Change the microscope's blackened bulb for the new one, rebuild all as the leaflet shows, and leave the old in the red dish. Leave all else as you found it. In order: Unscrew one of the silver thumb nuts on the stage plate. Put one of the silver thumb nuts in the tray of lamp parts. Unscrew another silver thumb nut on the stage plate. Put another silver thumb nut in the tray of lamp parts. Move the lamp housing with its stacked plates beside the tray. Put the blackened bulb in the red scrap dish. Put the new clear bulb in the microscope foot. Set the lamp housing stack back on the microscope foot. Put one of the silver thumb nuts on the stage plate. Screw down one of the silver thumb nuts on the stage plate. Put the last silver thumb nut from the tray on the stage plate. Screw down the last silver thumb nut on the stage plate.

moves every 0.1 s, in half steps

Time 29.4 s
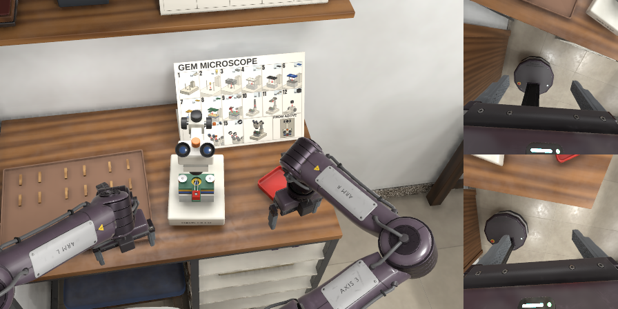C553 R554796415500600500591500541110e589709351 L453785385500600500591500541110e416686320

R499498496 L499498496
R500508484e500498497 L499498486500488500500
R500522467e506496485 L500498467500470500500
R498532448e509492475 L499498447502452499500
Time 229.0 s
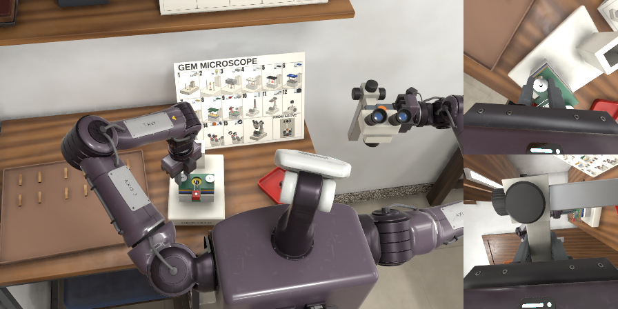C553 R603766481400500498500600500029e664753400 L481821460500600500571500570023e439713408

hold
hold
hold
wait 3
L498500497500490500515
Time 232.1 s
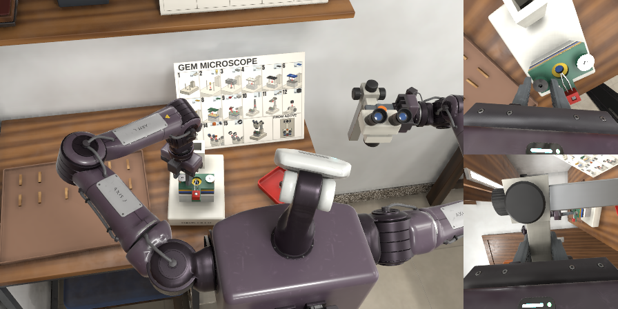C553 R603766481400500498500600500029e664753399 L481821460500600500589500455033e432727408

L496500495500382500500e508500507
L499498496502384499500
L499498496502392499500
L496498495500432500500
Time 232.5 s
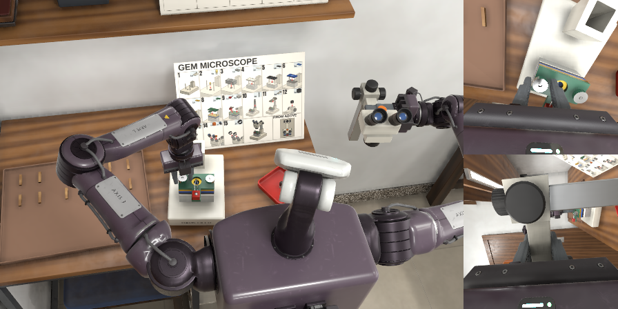C553 R603766481400500498500600500029e664753399 L481821460500600500594500535033e432729408

Le509500508
hold
hold
hold
hold
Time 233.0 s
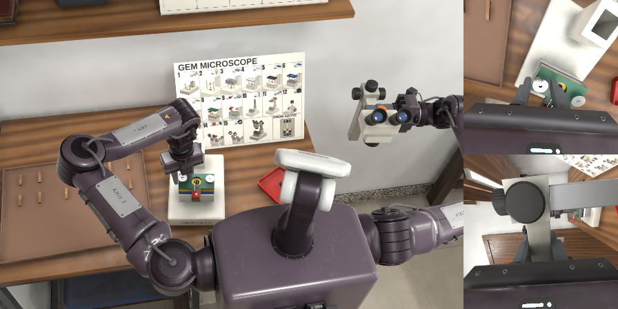C553 R604767481400500498500600500029e664753399 L481821460500600500592500538033e432729408

L496498495500510500467
L496498495500526500500
L499498496502562499500
L499500496500598500500e513482507
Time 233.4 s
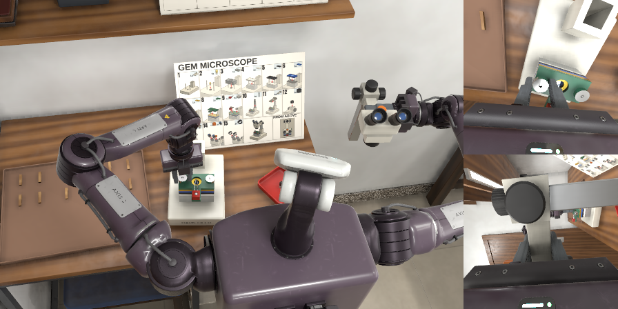C553 R603766481400500498500600500029e664753399 L481821460500600500597500524029e432728408

L499498496500614500500
L498498497500616500500
L498498497500618500500e515478506
L498498497501618502500
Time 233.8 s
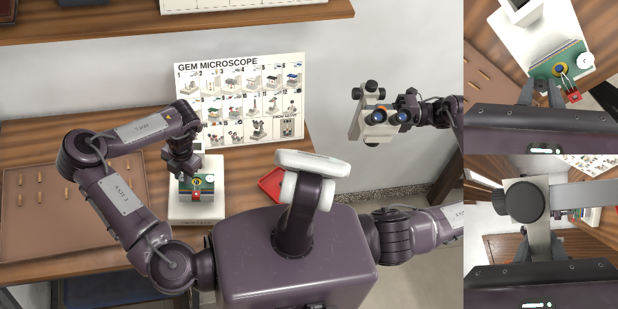C553 R603766481400500498500600500029e664753399 L481821460500600500581500442023e434723408

L498498497501616502500e518476506
L498498497500616500500
L498498497500618500500
L498498497501618502500e509492505
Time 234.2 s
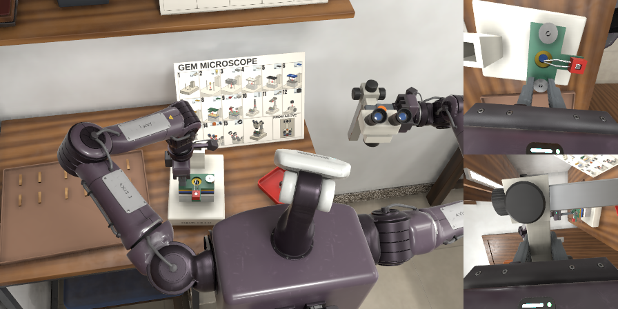C553 R603766481400500498500600500029e664753399 L481821460500600500506500400023e436719408

L498498497501618502500e505502506
L498498497500616500500
L498498497500616500500e505502506
L498498497503616500500e504504505
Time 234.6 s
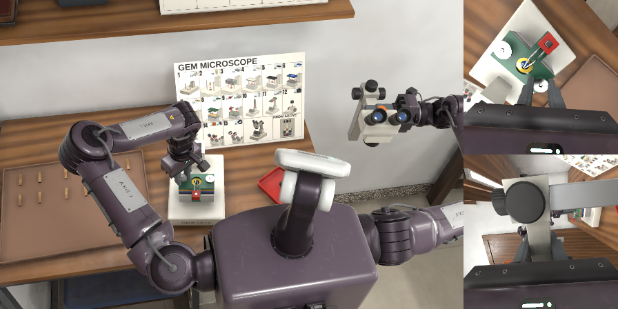C553 R603766481400500498500600500029e664753399 L481821460500600500419500442023e436718408

L498498497502616499500e504504505
L498498497500618500500e505504506
L498498497500618500500e505504506
L498498497500616500500e504502505
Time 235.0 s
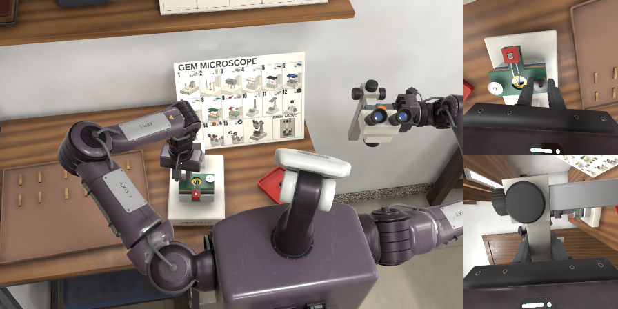C553 R603766481400500498500600500029e664753399 L481821460500600500404500527023e436719408

L498500497500616500500e508500507
L498500497500618500500e507500505
L498498497500618500500
L498498497500616500500e504502505
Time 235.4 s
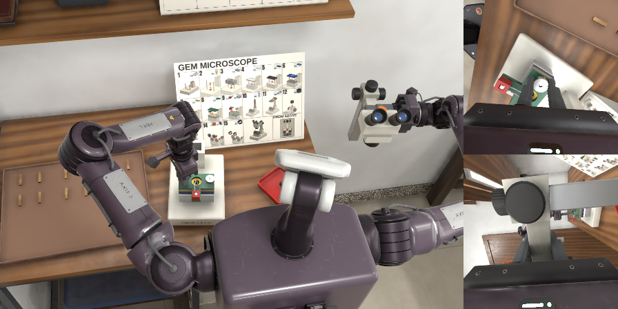C553 R603767481400500498500600500029e664753399 L481821460500600500451500587023e437718408

L498498497500616500500
L498498497500618500500
L499500496500618500500
L498500497500608500500
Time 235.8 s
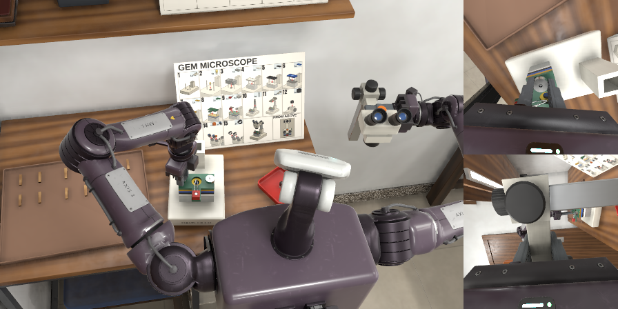C553 R603766481400500498500600500029e664753399 L481821460500600500537500593023e438715408

L498498497500568500500
hold
hold
L498498497500500500500
hold
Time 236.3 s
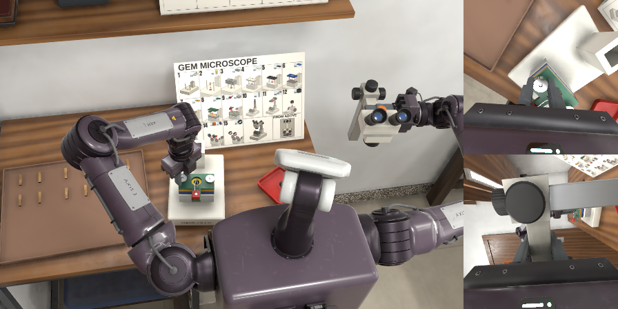C553 R603766481400500498500600500029e664753399 L481821460500600500571500570023e439714408

L498498497500498500514
L498498497500490500510
L498498497500474500500
L499500496500436500500
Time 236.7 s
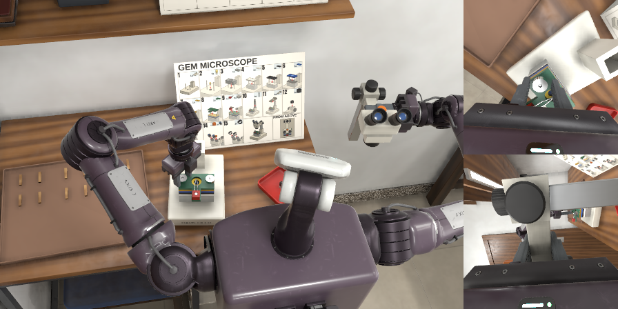C553 R603766481400500498500600500029e664753399 L481821460500600500564500577037e439714409

L498500494500402500500
L496498495502386499500e492522503
L496498495502384499500
L498498494500384500500
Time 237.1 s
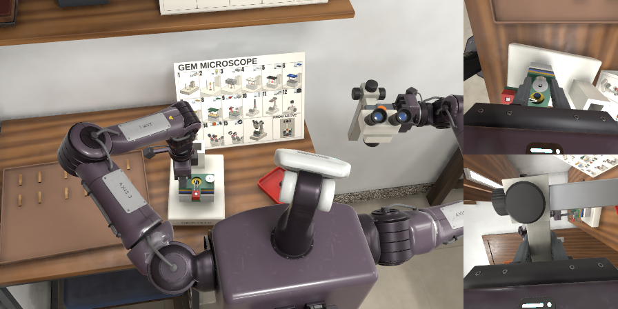C553 R603766481400500498500600500029e664753399 L481821460500600500478500598033e436719408

L498498494500382500500
L496500495500382500500
L498500497500384500500e498520507
L498498497502384499500
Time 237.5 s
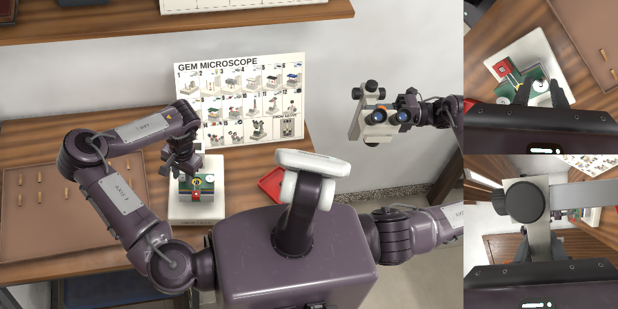C553 R603766481400500498500600500029e664753399 L481821460500600500410500544033e433724408

L496498495502382499500
L498498494500382500500e505506506
L499498496500384500500e508498507
L499498496500384500500e508498507
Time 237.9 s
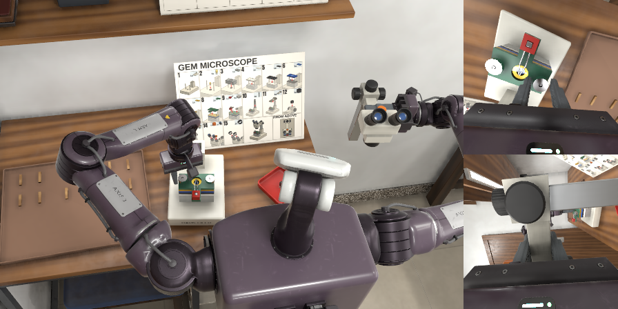C553 R603767481400500498500600500029e664753399 L481821460500600500410500457033e432727408

L499500496500384500500e508498507
L498498497502382499500
L498498497502382499500e508500507
L496498495500384500500
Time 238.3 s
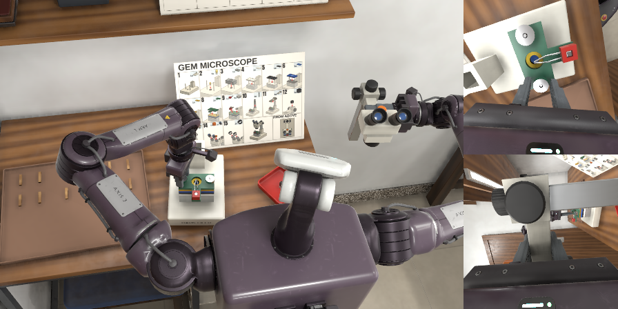C553 R603766481400500498500600500029e664753399 L481821460500600500466500406033e432727408

L498496494500384500500e508498507
L498500494499382498500e507496505
L498498497502384499500e508500507
L498498497502384499500e508500507
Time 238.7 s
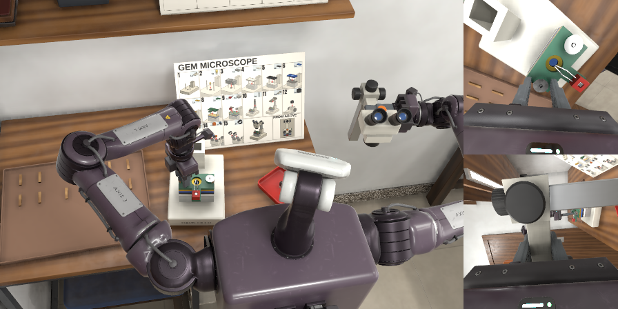C553 R604767481400500498500600500029e664753399 L481821460500600501561501421033e433726408

L498498494500382500500
L498498497500382500500e505502506
L498498497500384497500e507498505
L498498497502384499500
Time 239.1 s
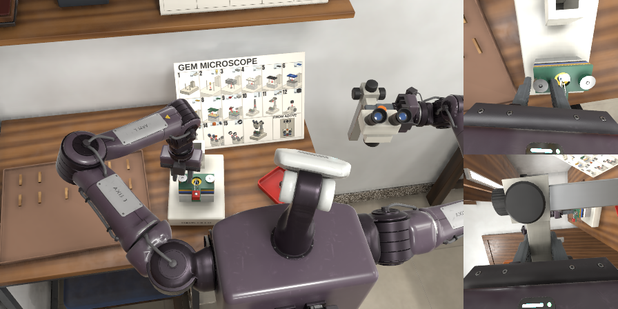C553 R603767481400500498500600500029e664753399 L481821460500600500600500498033e433726408

L498498494500392500500
L498500494499432498500e501510504
hold
hold
